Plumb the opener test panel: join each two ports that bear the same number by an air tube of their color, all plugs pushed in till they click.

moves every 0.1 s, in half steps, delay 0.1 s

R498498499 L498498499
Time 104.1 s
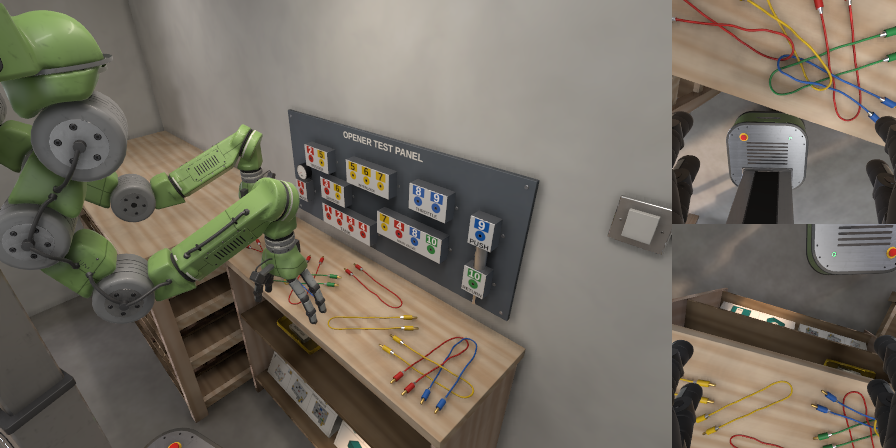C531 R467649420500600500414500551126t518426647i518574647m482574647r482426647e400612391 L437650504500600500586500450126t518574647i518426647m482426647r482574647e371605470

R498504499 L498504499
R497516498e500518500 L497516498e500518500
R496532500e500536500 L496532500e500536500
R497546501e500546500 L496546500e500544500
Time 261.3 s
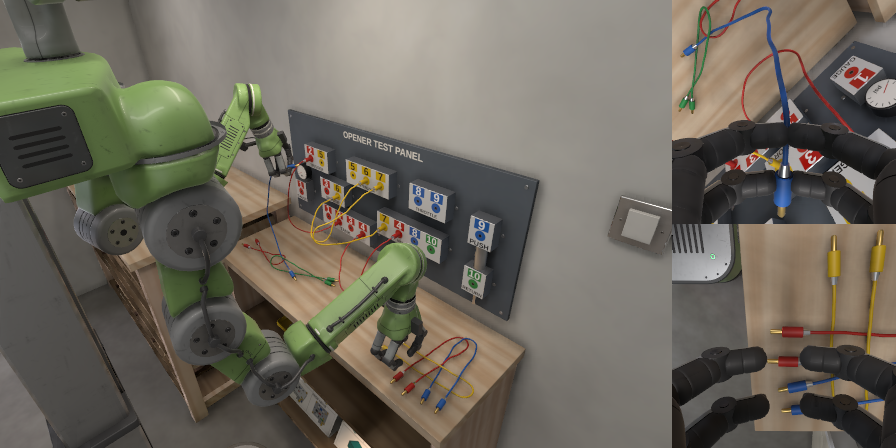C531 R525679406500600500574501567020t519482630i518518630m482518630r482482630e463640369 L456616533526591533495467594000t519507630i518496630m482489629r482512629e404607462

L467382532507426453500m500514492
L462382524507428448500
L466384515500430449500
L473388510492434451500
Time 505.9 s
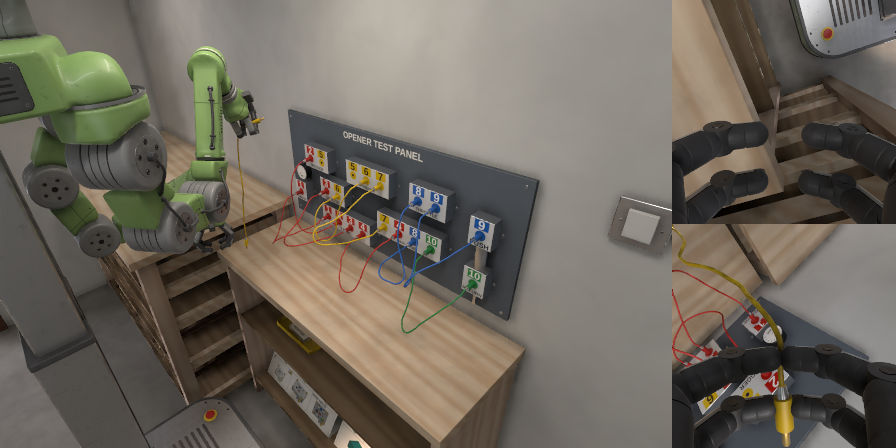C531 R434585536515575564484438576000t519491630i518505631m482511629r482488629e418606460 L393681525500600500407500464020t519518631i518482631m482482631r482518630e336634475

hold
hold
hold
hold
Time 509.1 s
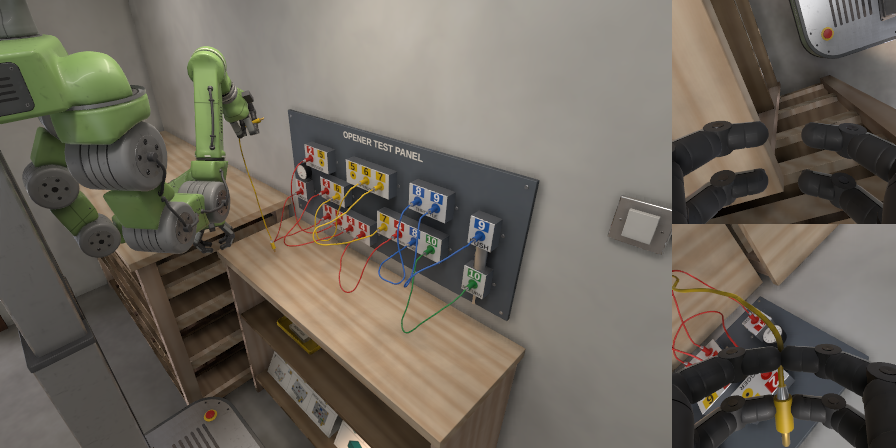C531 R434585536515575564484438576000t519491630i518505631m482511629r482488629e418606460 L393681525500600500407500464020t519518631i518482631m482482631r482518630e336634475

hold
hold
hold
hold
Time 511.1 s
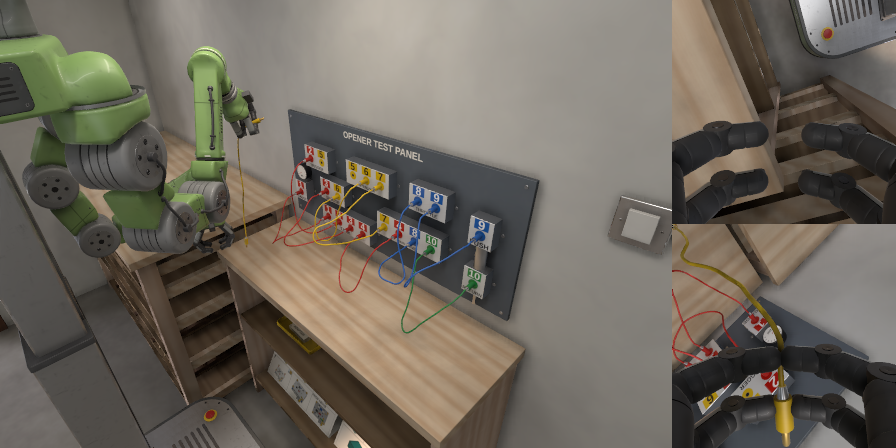C531 R434585536515575564484438576000t519491630i518505631m482511629r482488629e418606460 L393681525500600500407500464020t519518631i518482631m482482631r482518630e336634475

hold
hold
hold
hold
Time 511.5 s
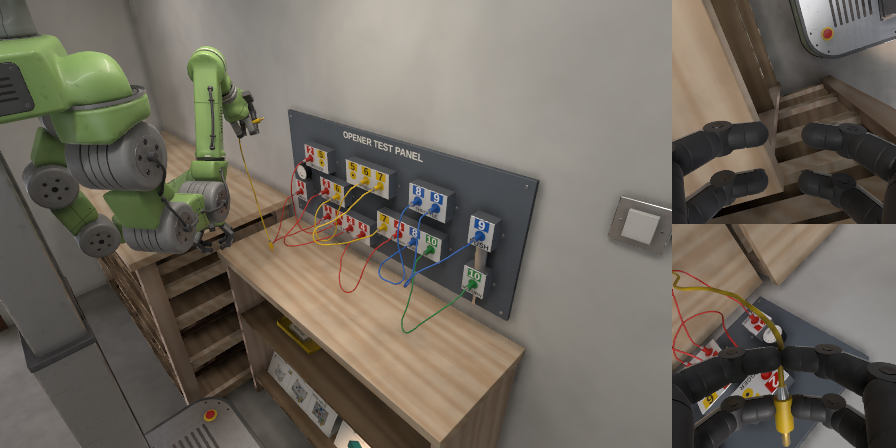C531 R434585536515575564484438576000t519491630i518505631m482511629r482488629e418606460 L393681525500600500407500464020t519518631i518482631m482482631r482518630e336634475

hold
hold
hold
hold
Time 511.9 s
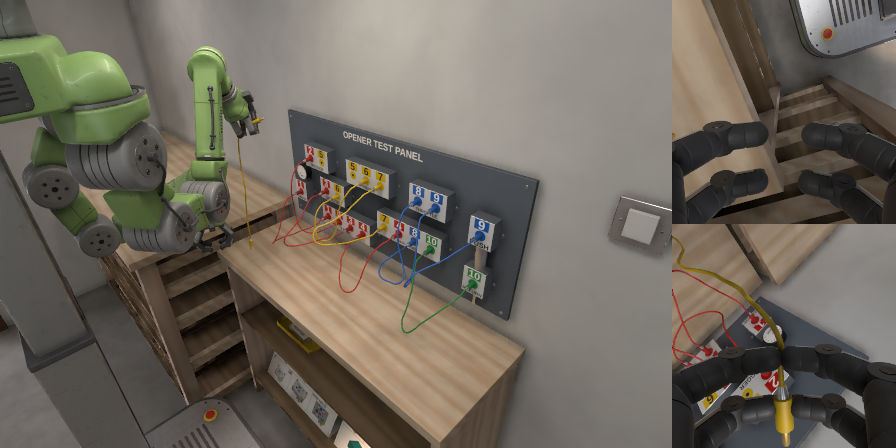C531 R434585536515575564484438576000t519491630i518505631m482511629r482488629e418606460 L393681525500600500407500464020t519518631i518482631m482482631r482518630e336634475

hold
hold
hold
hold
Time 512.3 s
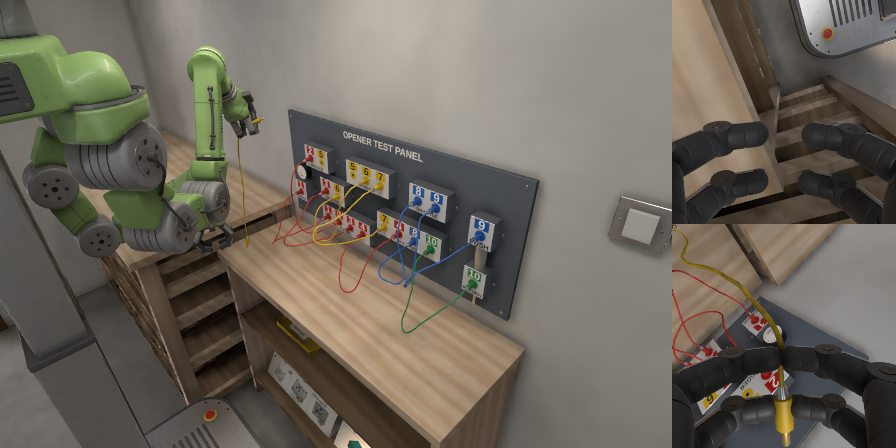C531 R434585536515575564484438576000t519491630i518505631m482511629r482488629e418606460 L393681525500600500407500464020t519518631i518482631m482482631r482518630e336634475

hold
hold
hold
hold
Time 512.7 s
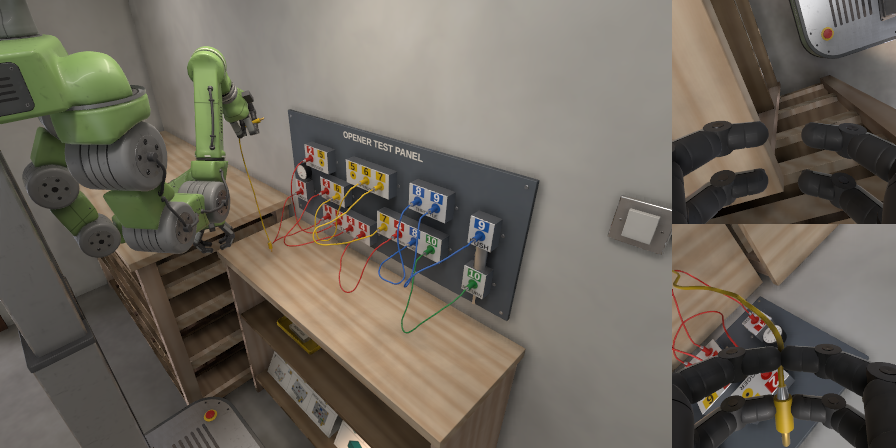C531 R434585536515575564484438576000t519491630i518505631m482511629r482488629e418606460 L393681525500600500407500464020t519518631i518482631m482482631r482518630e336634475

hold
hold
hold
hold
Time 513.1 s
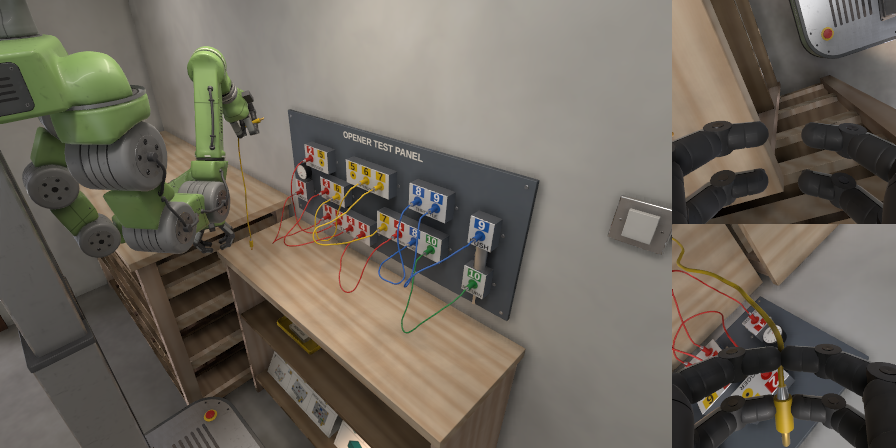C531 R434585536515575564484438576000t519491630i518505631m482511629r482488629e418606460 L393681525500600500407500464020t519518631i518482631m482482631r482518630e336634475

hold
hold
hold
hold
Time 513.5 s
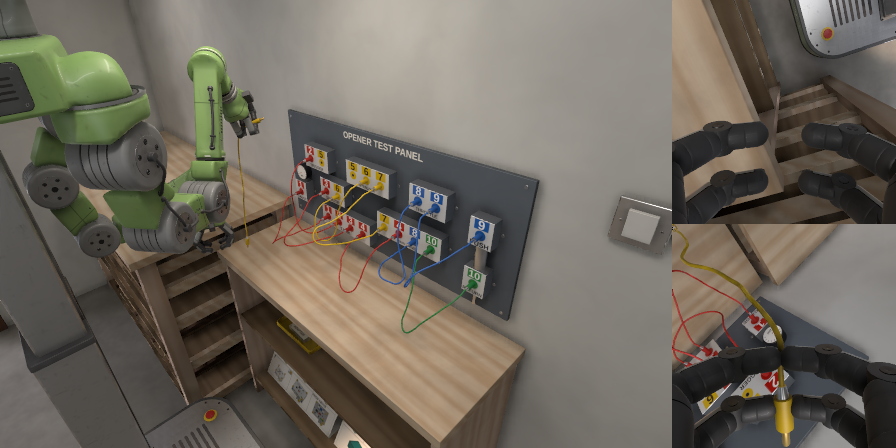C531 R434585536515575564484438576000t519491630i518505631m482511629r482488629e418606460 L393681525500600500407500464020t519518631i518482631m482482631r482518630e336634475

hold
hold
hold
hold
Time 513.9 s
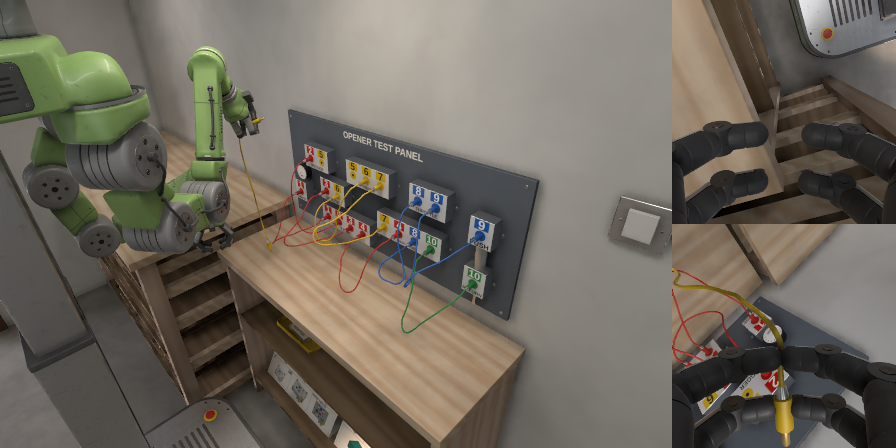C531 R434585536515575564484438576000t519491630i518505631m482511629r482488629e418606460 L393681525500600500407500464020t519518631i518482631m482482631r482518630e336634475

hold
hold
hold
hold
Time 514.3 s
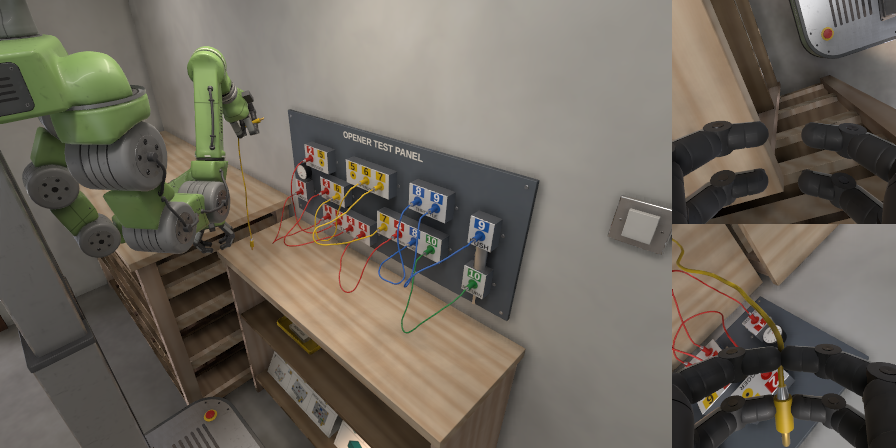C531 R434585536515575564484438576000t519491630i518505631m482511629r482488629e418606460 L393681525500600500407500464020t519518631i518482631m482482631r482518630e336634475

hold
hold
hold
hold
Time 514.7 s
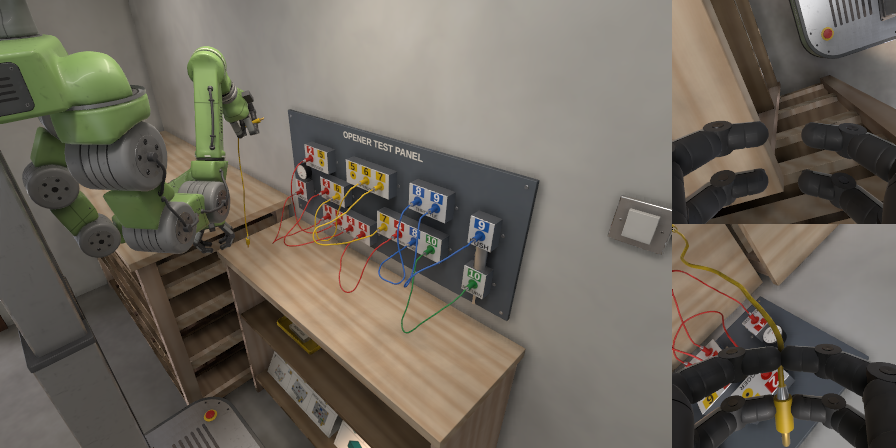C531 R434585536515575564484438576000t519491630i518505631m482511629r482488629e418606460 L393681525500600500407500464020t519518631i518482631m482482631r482518630e336634475

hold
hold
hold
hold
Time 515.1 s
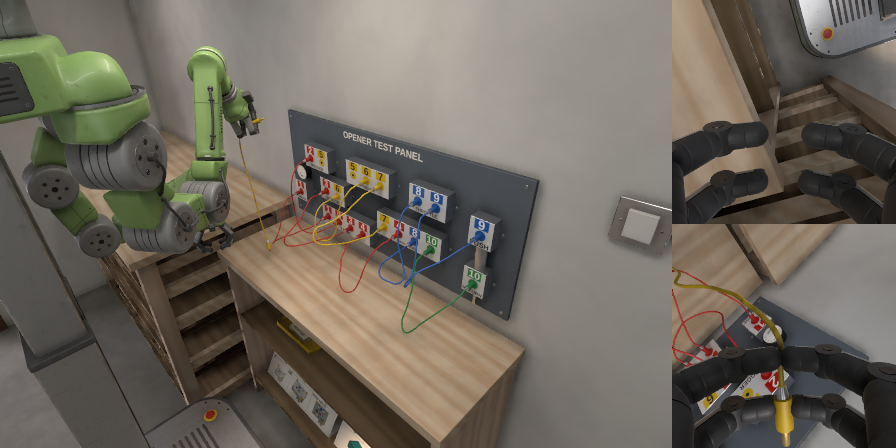C531 R434585536515575564484438576000t519491630i518505631m482511629r482488629e418606460 L393681525500600500407500464020t519518631i518482631m482482631r482518630e336634475

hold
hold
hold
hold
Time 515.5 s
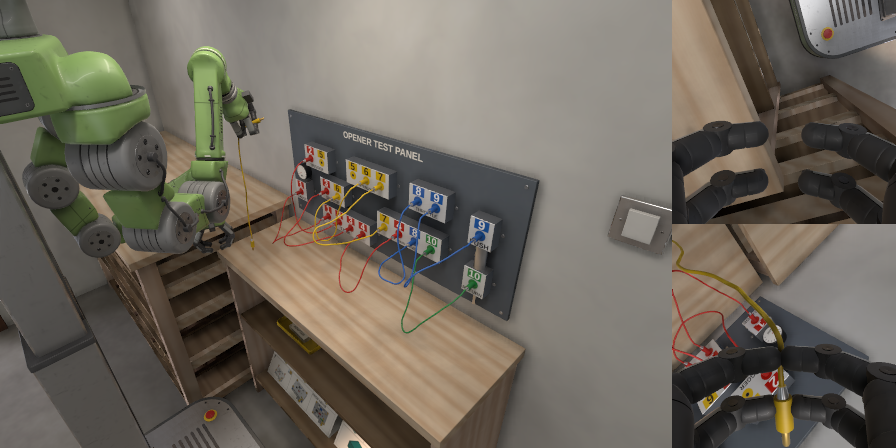C531 R434585536515575564484438576000t519491630i518505631m482511629r482488629e418606460 L393681525500600500407500464020t519518631i518482631m482482631r482518630e336634475

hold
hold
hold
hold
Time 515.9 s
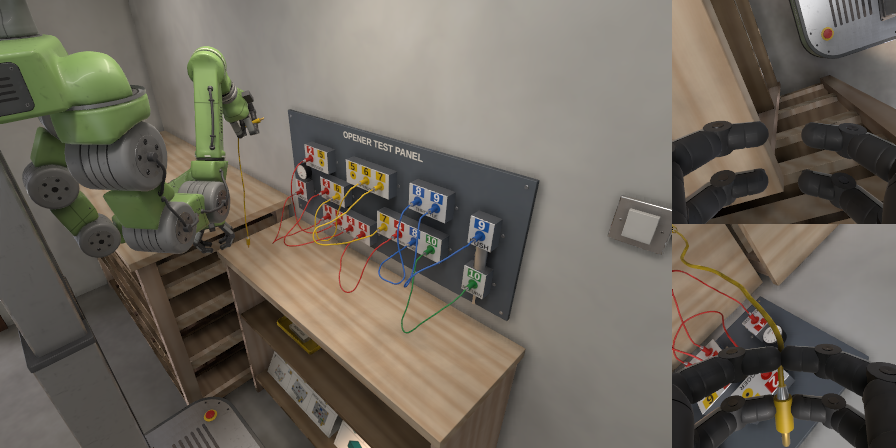C531 R434585536515575564484438576000t519491630i518505631m482511629r482488629e418606460 L393681525500600500407500464020t519518631i518482631m482482631r482518630e336634475

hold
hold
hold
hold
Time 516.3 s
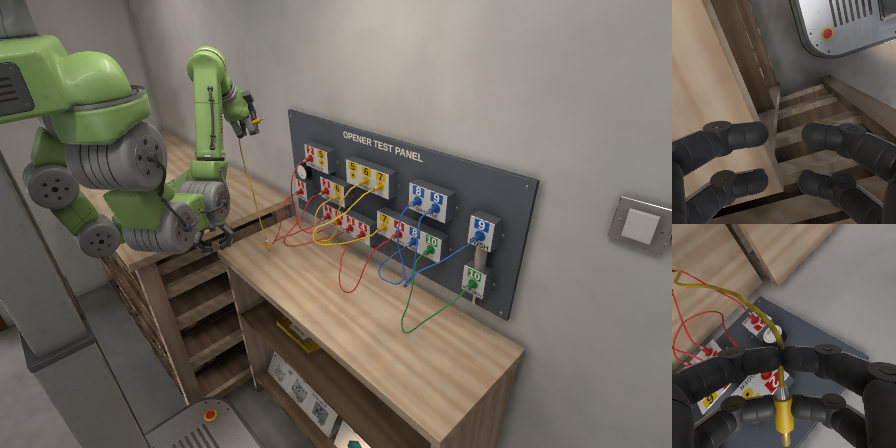C531 R434585536515575564484438576000t519491630i518505631m482511629r482488629e418606460 L393681525500600500407500464020t519518631i518482631m482482631r482518630e336634475

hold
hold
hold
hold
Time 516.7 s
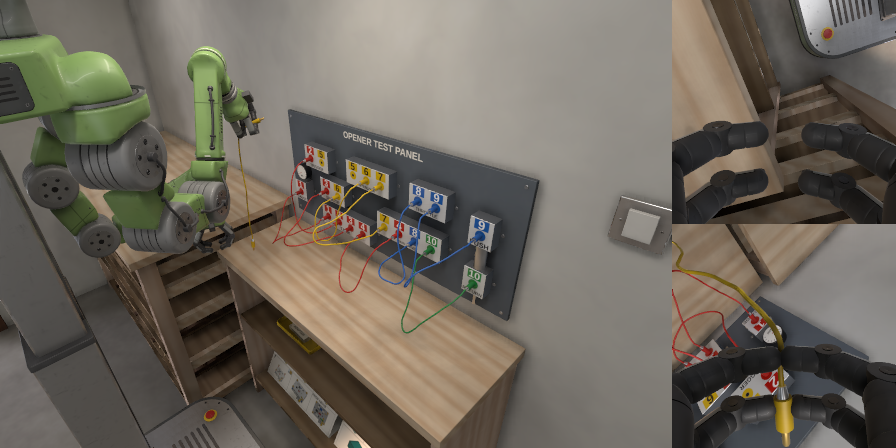C531 R434585536515575564484438576000t519491630i518505631m482511629r482488629e418606460 L393681525500600500407500464020t519518631i518482631m482482631r482518630e336634475

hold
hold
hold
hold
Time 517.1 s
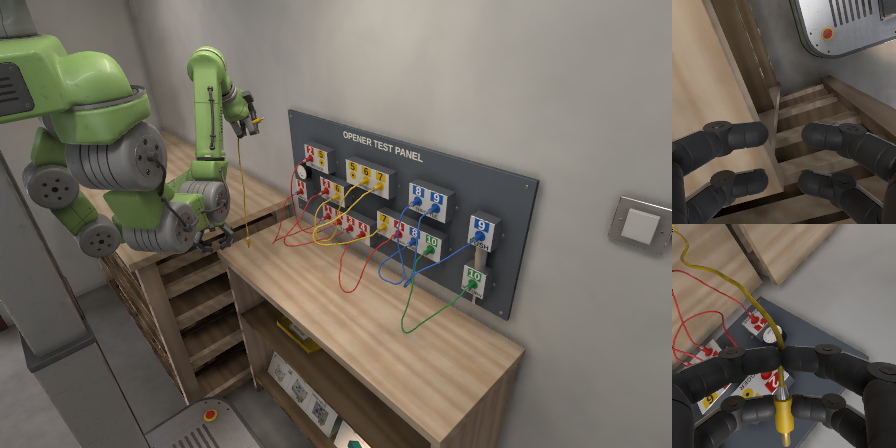C531 R434585536515575564484438576000t519491630i518505631m482511629r482488629e418606460 L393681525500600500407500464020t519518631i518482631m482482631r482518630e336634475

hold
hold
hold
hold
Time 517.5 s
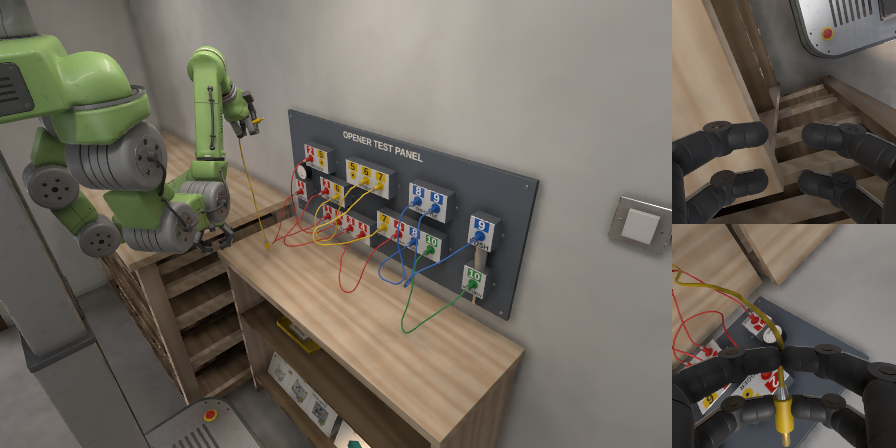C531 R434585536515575564484438576000t519491630i518505631m482511629r482488629e418606460 L393681525500600500407500464020t519518631i518482631m482482631r482518630e336634475

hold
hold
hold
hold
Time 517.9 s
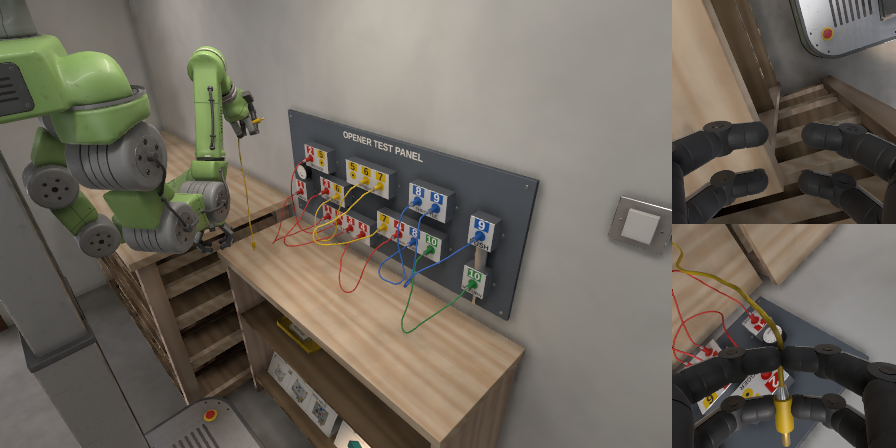C531 R434585536515575564484438576000t519491630i518505631m482511629r482488629e418606460 L393681525500600500407500464020t519518631i518482631m482482631r482518630e336634475

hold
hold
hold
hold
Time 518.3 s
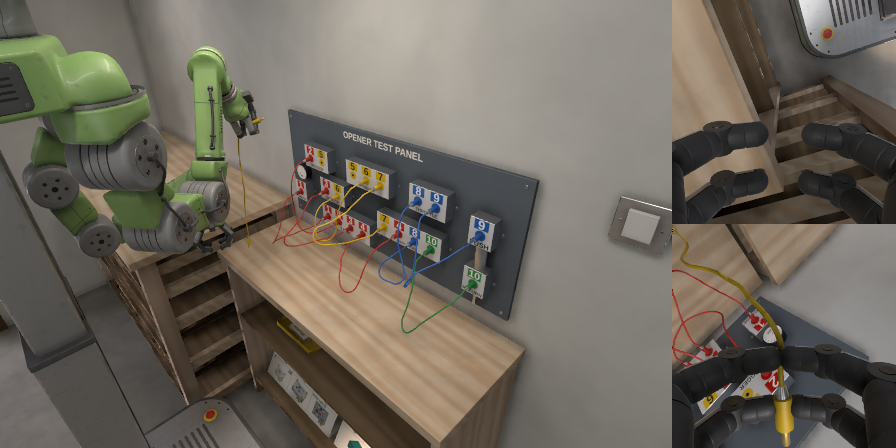C531 R434585536515575564484438576000t519491630i518505631m482511629r482488629e418606460 L393681525500600500407500464020t519518631i518482631m482482631r482518630e336634475

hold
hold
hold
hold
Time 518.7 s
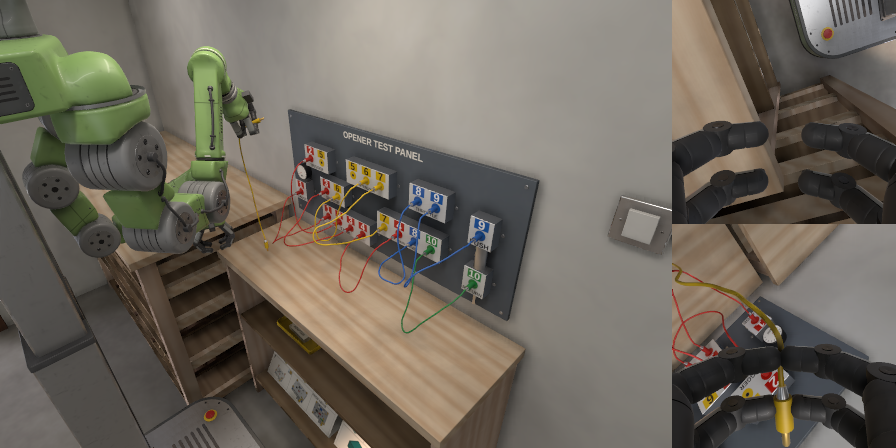C531 R434585536515575564484438576000t519491630i518505631m482511629r482488629e418606460 L393681525500600500407500464020t519518631i518482631m482482631r482518630e336634475

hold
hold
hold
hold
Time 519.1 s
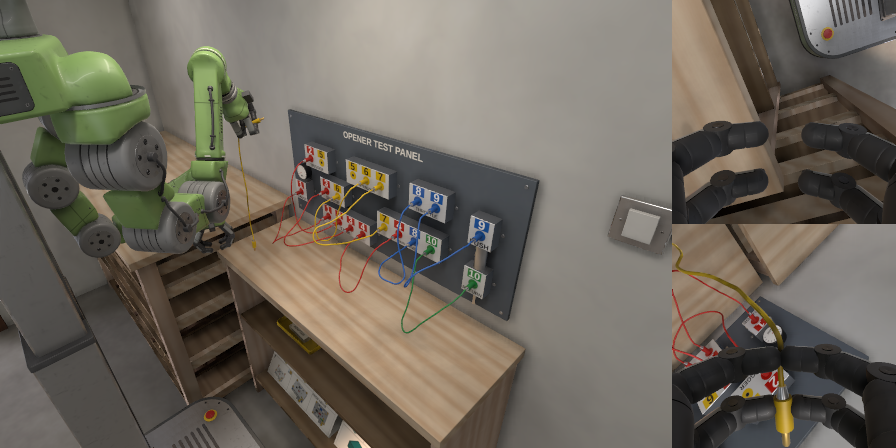C531 R434585536515575564484438576000t519491630i518505631m482511629r482488629e418606460 L393681525500600500407500464020t519518631i518482631m482482631r482518630e336634475

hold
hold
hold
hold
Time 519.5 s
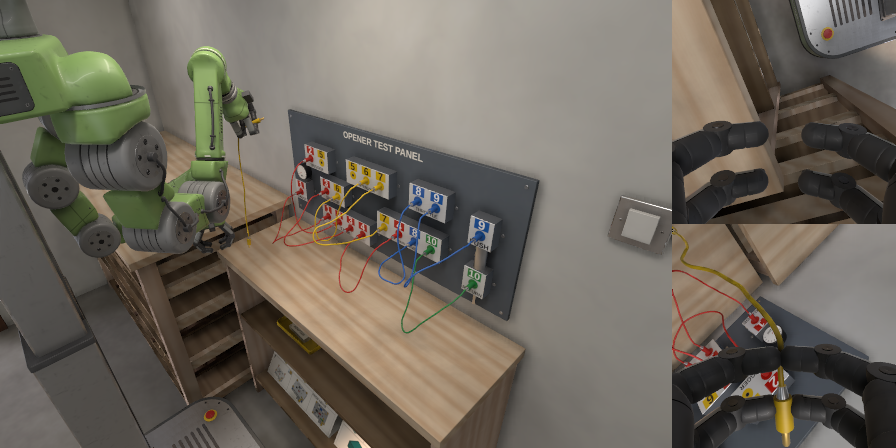C531 R434585536515575564484438576000t519491630i518505631m482511629r482488629e418606460 L393681525500600500407500464020t519518631i518482631m482482631r482518630e336634475

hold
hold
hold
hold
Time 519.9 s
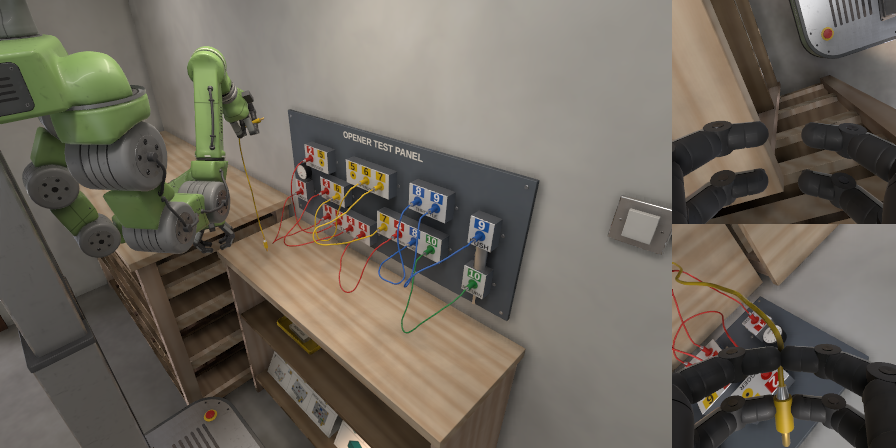C531 R434585536515575564484438576000t519491630i518505631m482511629r482488629e418606460 L393681525500600500407500464020t519518631i518482631m482482631r482518630e336634475

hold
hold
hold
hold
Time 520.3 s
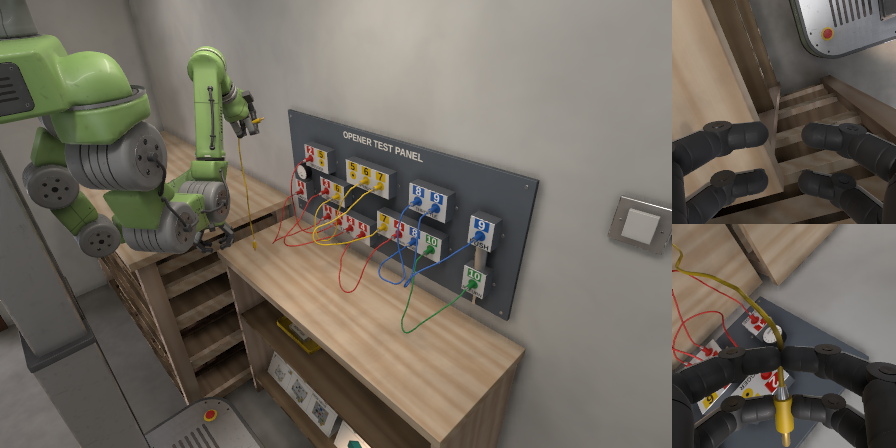C531 R434585536515575564484438576000t519491630i518505631m482511629r482488629e418606460 L393681525500600500407500464020t519518631i518482631m482482631r482518630e336634475

R499512495495500501500
R500530493489500503500
R503558488482500503500
R507582481476500505500
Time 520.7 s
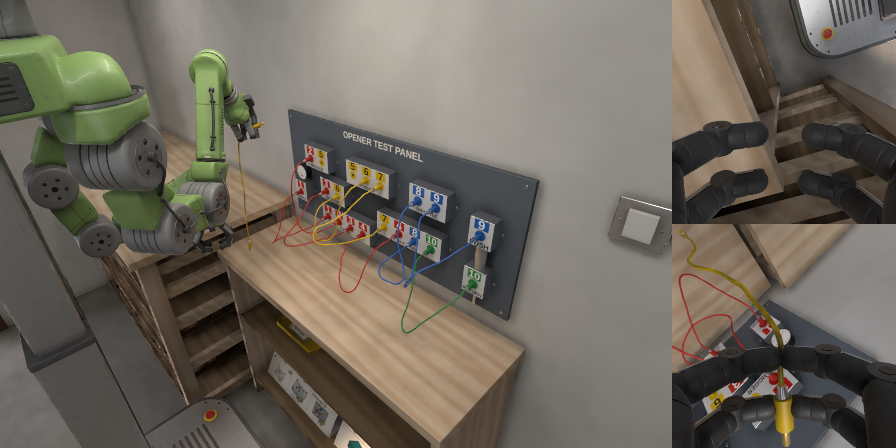C531 R434589536514578561484441579000t519491630i518505631m482511629r482488629e418606459 L393681525500600500407500464020t519518631i518482631m482482631r482518630e336634475

R510598471474500505500
R514604460472502504500
R518604450472504504500
R524598444475506506500
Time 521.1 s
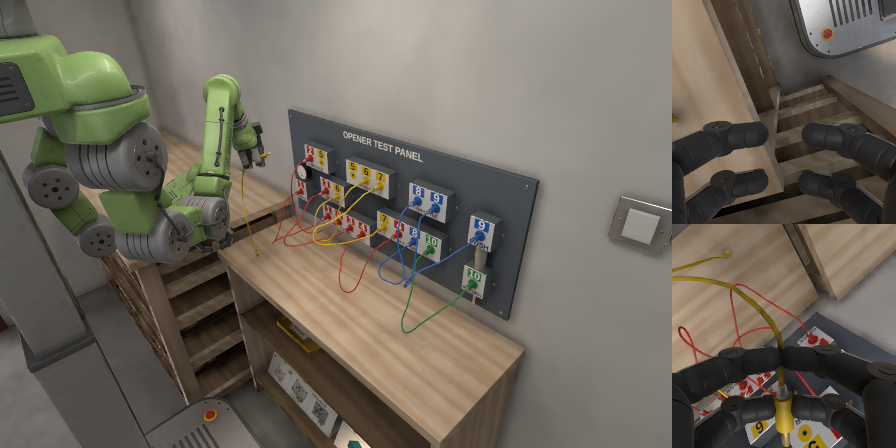C531 R437612529512590543487459590000t519491630i518505631m482511629r482488629e418612452 L393681525500600500407500464020t519518631i518482631m482482631r482518630e336634475

R534592443477512507500
R541586443479520508500
R538584439478524510500
R532582430474526513500
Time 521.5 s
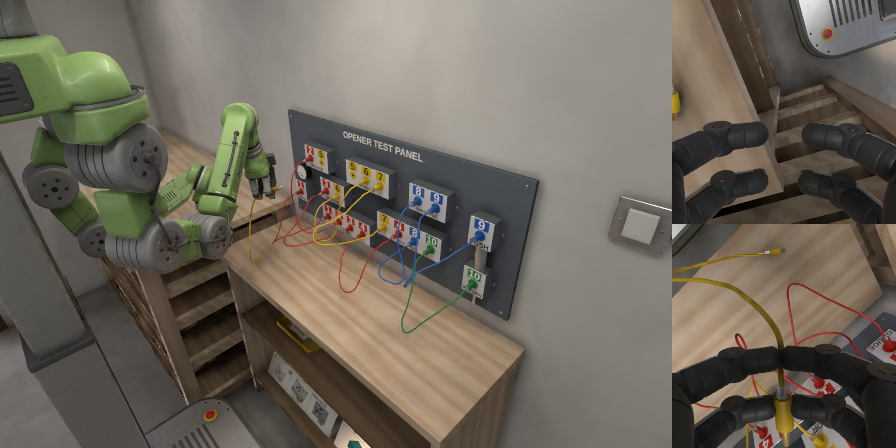C531 R443630518510595528497472596000t519491630i518505631m482511629r482488629e419618443 L393681525500600500407500464020t519518631i518482631m482482631r482518630e336634475

R523580421474528513500
R520580414477528512500
R519578413480528511500
R523580414482528510500
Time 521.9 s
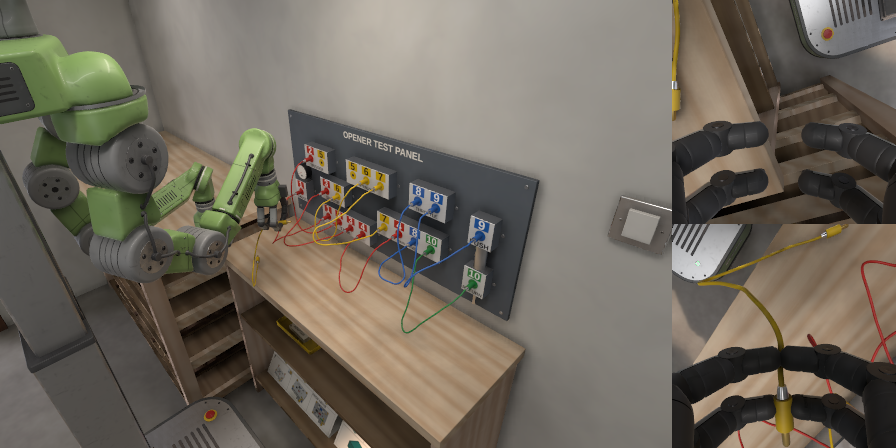C531 R450650498503600507521492597000t519491630i518505631m482511629r482488629e419621432 L393681525500600500407500464020t519518631i518482631m482482631r482518630e336634475

R534576415488528505500
R543566419495526501500
R547556423500524500500
R548544431501520498500
